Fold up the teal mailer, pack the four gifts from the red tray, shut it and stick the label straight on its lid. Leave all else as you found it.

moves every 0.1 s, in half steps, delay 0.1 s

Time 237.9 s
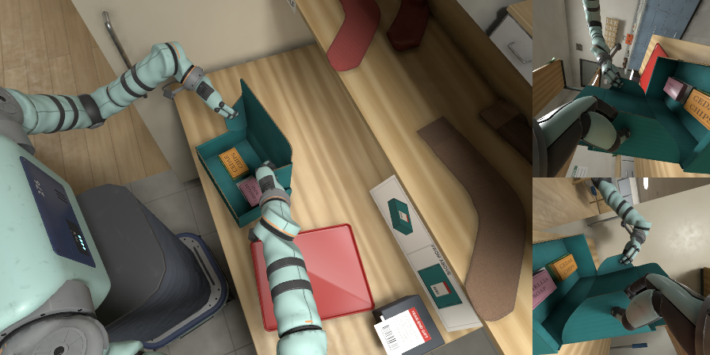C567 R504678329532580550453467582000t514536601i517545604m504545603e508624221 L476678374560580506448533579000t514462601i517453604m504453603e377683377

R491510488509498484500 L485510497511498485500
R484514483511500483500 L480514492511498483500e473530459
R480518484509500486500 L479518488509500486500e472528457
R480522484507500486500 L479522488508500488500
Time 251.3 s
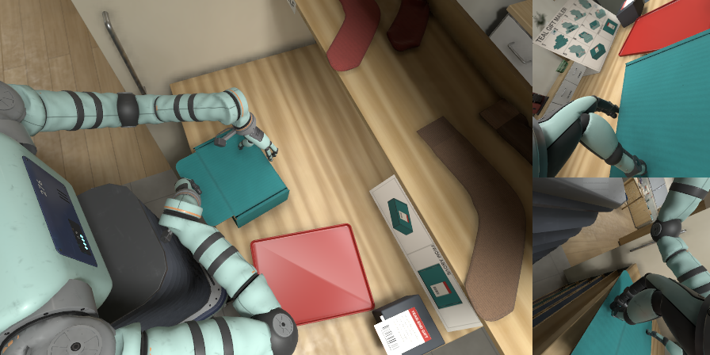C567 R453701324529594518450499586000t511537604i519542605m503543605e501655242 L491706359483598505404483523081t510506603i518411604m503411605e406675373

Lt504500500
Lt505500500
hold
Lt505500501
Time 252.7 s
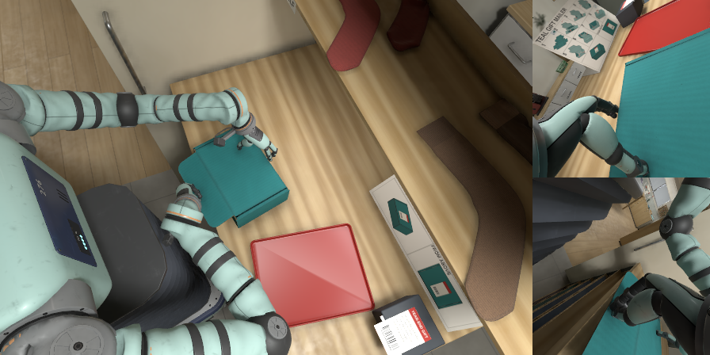C567 R452708323529594518450499586000t511536603i519541605m503542605e498660240 L491706359483598506404482523081t512507603i518411604m503411605e406675373

R498530498t502514494i499491496m501496498
R498530498t504526486i497482490m501492496
R498530498t506533479i496478487m501490495
R500526498i496481488
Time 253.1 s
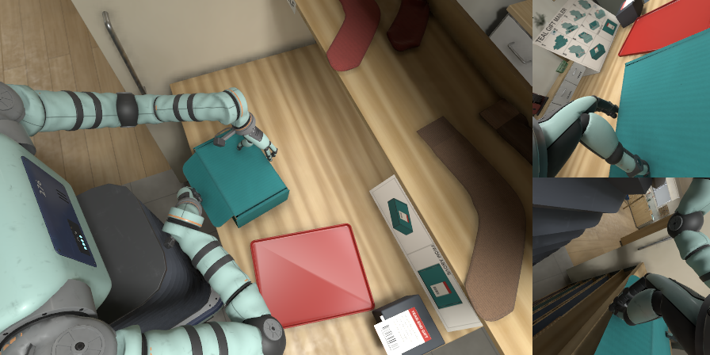C567 R451714323529594518450499586000t511541601i519537604m503540603e496663239 L491706359483598506404482523081t513508603i518411604m503411605e406675373

R500522500t506527482i497481488
R503518503
R507516505 Lt506499500
R514508507t505525484i498483490m500491496 L495500497499498506500
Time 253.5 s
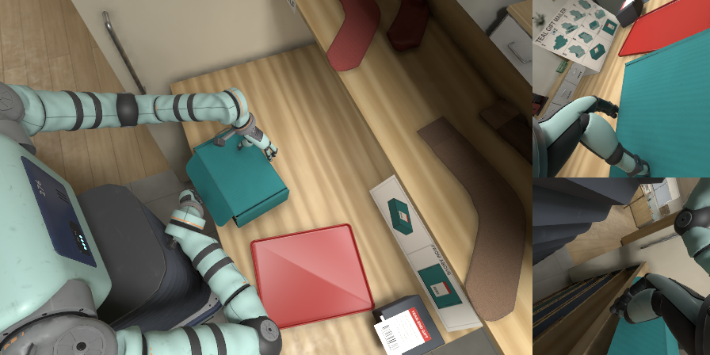C567 R451719323529594518450499586000t512543601i518537603m504540603e495665238 L491706359483598506404482523081t513508603i518411604m503411605e406675373

R519502510t503518489i499488494m500494497 L494496493501496516500
R519496512t501511493i500492496m499497499 L498494492502496520500t503499500
R519490512t500505497i502498499m498499501 L503492495504498520500t497502500
R519484510t500496500i504503501m499502502 L503492497505502515500t495503500i502504502
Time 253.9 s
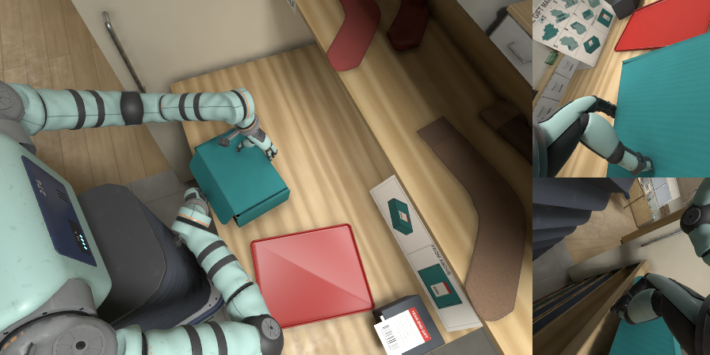C567 R455720325528594518450499586000t509541601i515538604m502541604e495664239 L491705359471596506407471520081t519507603i516408603m503411605e411672372

R514480509t501497500i506504502m500502502 L502492498505502511500t495503500
R512478508 L502494498504504509500t497502500i503505502
R512476508t498497500 L502494500504504509500i503505502
R512474508t498497500 L502494500506504509500i503505502
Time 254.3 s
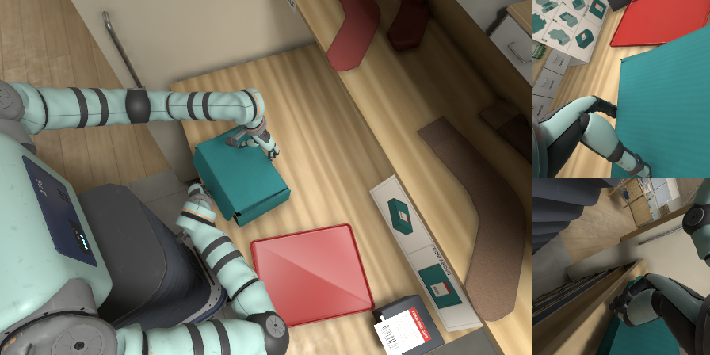C567 R458716327528594518450499586000t511540601i520540605m503541604e498661240 L492704359463593510410462521081t513511603i516410604m503411605e416668371

R512474508498500502500 L502494500506506509500
R512472508497500505500 L502494498506508509500i502504501
R510472506497502505500 L500494498508508508500
R507472505497502505500e515466511 L500496498510508508500i502503501
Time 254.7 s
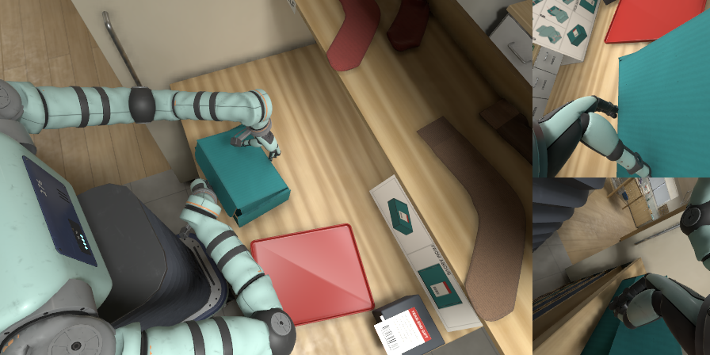C567 R460711328526595516450499586000t511539600i521541605m503540604e500656241 L493703359458589516413455522081t513511603i518412605m503411605e420665370

R505470503497500505500e515464511 L500494498510510508500
R505472503495500505500 L500494498510510506500i502500500
R507472505495500507500 L499496496511510506500i501499500
R510472506495500507500 L499494496511512506500i501498499
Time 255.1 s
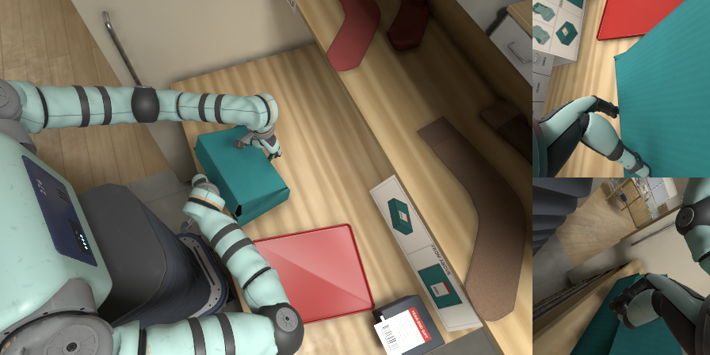C567 R461706329522597513450500587000t511539600i521541605m503541605e503650244 L493703359454585525417449524081t513511603i518414605m503411605e423662368

R512476508495500507500 L498494498511512506500
R517488511497500505500 L498498498504506501500i502498499
R519498512498500502500 L496500499495498495500
L492500500486490491500i502497499
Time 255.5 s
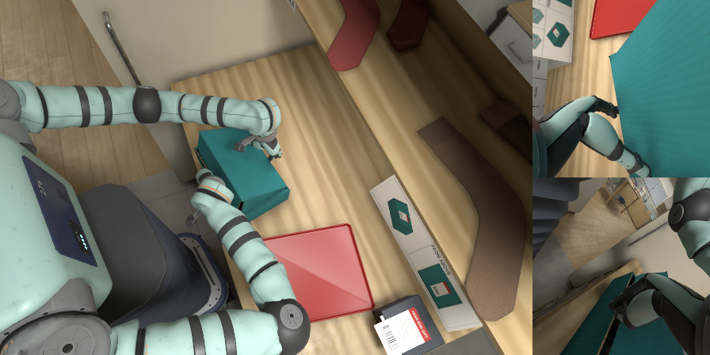C567 R464703331518598511450500586000t511539600i521541605m503541605e505644245 L494703359455583531419446525081t513511603i518413605m503411605e425661367

R500498502 L490502500481486486500
R496498499 L490504500480486482500
R495496497i499500500 L488506501482488482500i501497499
R495494497 L486510503485490479500t502498501
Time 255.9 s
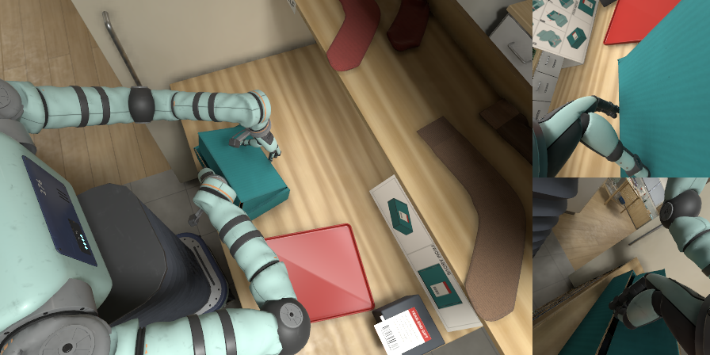C567 R464703331517598510450500587000t511539600i521541605m502542605e505644245 L493703359462591516412459523081t510513602i519412605m503411605e419665370

R496494499i499499500 L486514503486492474500t504495502i499499499
R489490496 L488516503490496475500t506491504i499500500
R484484493t499500501m500498499 L488518503493500479500t509486506i499501500
R482482494t501511496i499493496m501494496 L486522503493500479500t510483507
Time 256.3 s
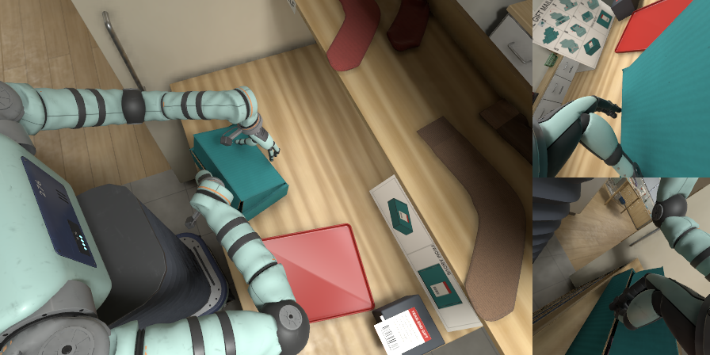C567 R462703329517598510450500587000t509538600i520540605m502545607e505644245 L492704359474596508406473522081t506523597i519410604m503411605e412670373

R482480494t503523488i498484492m501489493 L487524505493500479500t512479509
R482478494t504527483i497482490m502486491 L487526505493500479500t514475510
R483478496t502518490i499491496m502489494 L485530505494498481500t515471511
R490482500t501506497i501495498m502493496 L487530505494498483500t516466512
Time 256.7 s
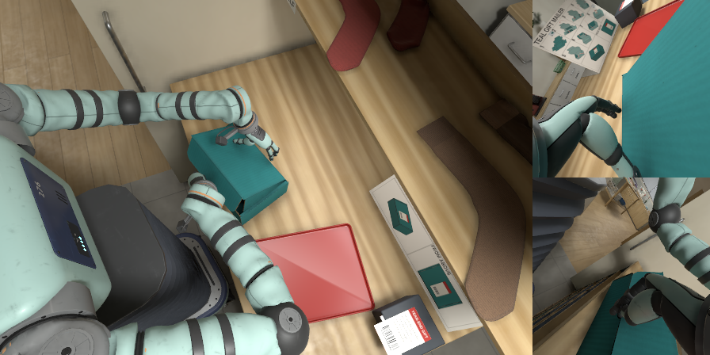C567 R458701326517598510450500586000t510548597i516533602m502543606e505645245 L492703359481598507405480524081t506526595i518411604m503411605e409672374

Rt500498502i504501501m502496498 Lt518463512
Rt499491505i505505502m502499499 Lt519460512
Rt499491505i506505501 Lt520459511
Rt497492505i503504500 L491532504t520458511
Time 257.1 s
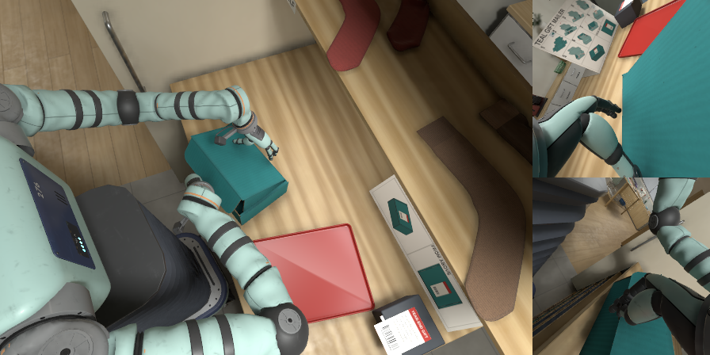C567 R457701325517598510450500586000t511545600i519537604m503542606e505645245 L492703359481598508405480524081t507524596i518411604m503411605e408672374

Rt496493504i502503499 Lt520458510
Ri502504499 Lt521457510
Rt495492504i501504500m499500500 Lt521456510
Rt495494502i501503500m500499499 Lt521456510
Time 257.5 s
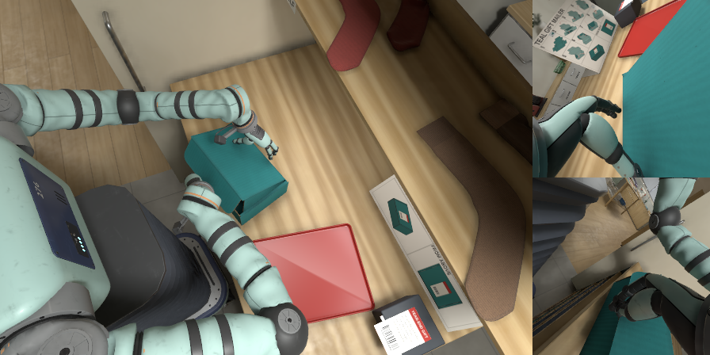C567 R457701325517598510450500587000t512544602i521539603m503542606e505645244 L492703359481598508405480524081t509524597i518411604m503411605e409672374

Rm500499500
Rt495492502i501503501m500501500 Lt521457509
Rt495495501i501501500m499500499
Rm499500500 Lt521457509
Rt495492502i501502501m499501500 Lt522457509
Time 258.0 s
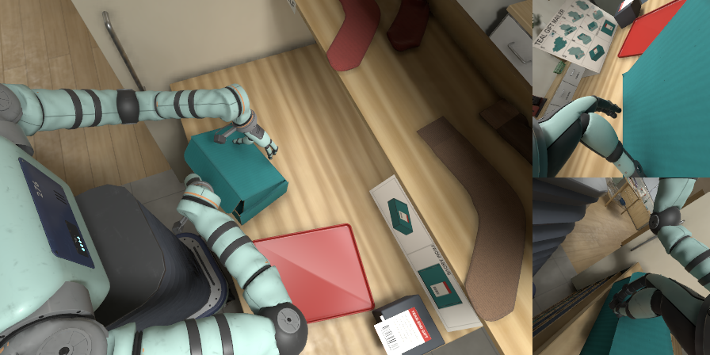C567 R457701326517598510450500587000t512543603i522541603m503541606e505645244 L491703359481598508405480525081t510522597i518411604m503411605e409672374

Rt496495501i500500501
Rt496495501
Rt496493501i499501500m499502500
Rt496495501i499500500m499501500 Lt522457508
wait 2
Ri500499499 Lt522456508
Rm499502500
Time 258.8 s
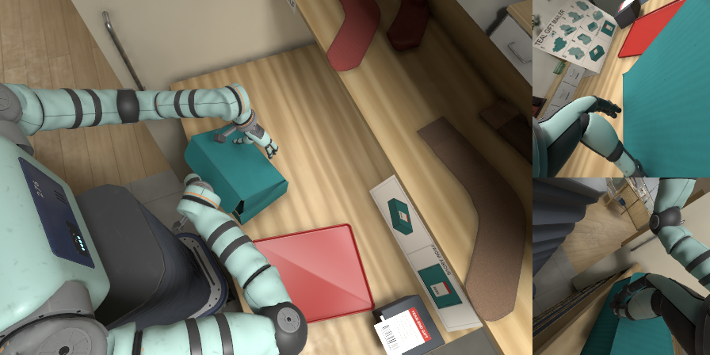C567 R456701326517598510450500586000t511541603i521541604m502540606e505645244 L491703360481598508405480525081t511522598i518411604m503411605e409672374

Lt522456508
Rt497496500
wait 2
Rt497497501i499499500
Rt497497501 L493532497495494485500
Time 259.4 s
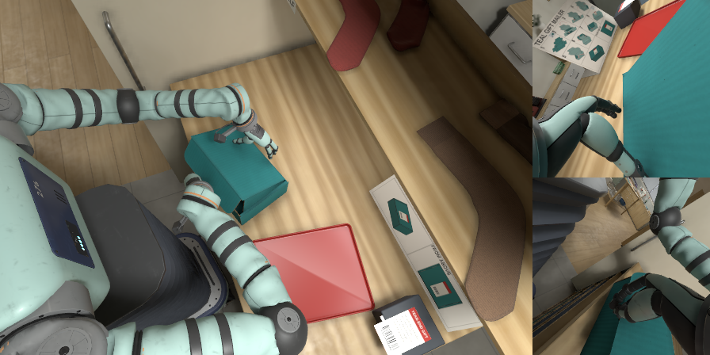C567 R456701326517598510450500586000t511541603i521541603m502541605e505645244 L491703360481598507405480525081t511522598i518411604m503411605e409672374

L497524497495496487500
L499516496496496491500t523456507
L501508496498496492500t522456507
Rm499502501 L503504493501496496500
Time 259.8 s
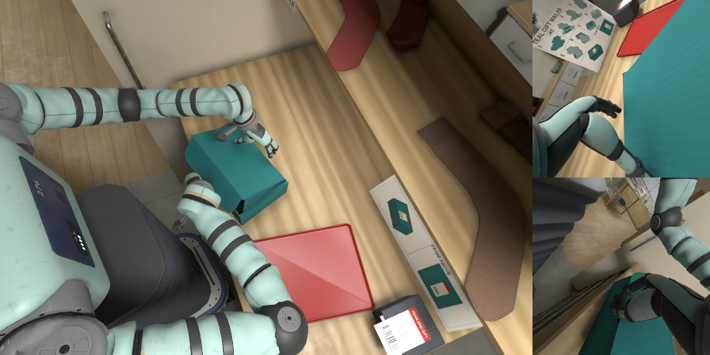C567 R457700326517598510450500587000t511541603i521541603m502540605e505645244 L491702360479597508406477526081t514518600i518411604m503411605e410671374

Rt497497500 L501504496503492505500t519461504
L496508499507490515500t517468502
L492510500511492520500t514475501
L492510502513492524500t512480500
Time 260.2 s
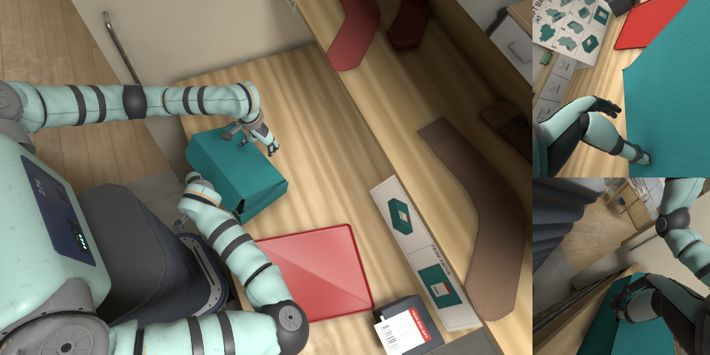C567 R457700327517598510450500587000t511541602i521541603m502540605e505644244 L491701361467594512409465522076t519500606i518411604m503411605e414667374

L493508504514490526500t510485500
Rt498497501 L492506502511492520500t508490500
L494504499506496509500t506496500
Lt503500499
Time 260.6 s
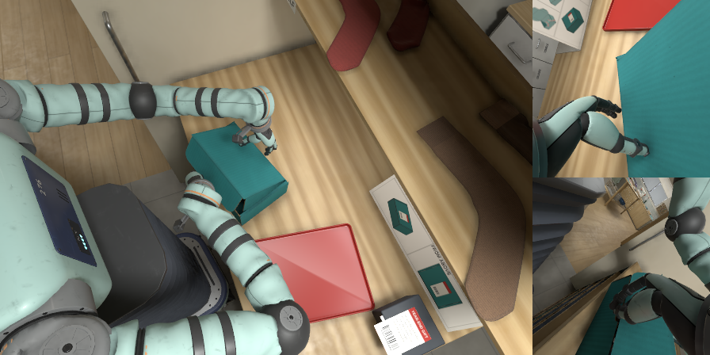C567 R457700327517598510450500587000t511541602i521540603m502540605e505644244 L490702363450585518416447515069t522493607i518411604m503411605e421662371

L495500497502498498500t502504499
L496500499t501507499
Lt499510498
L496500499t497512498
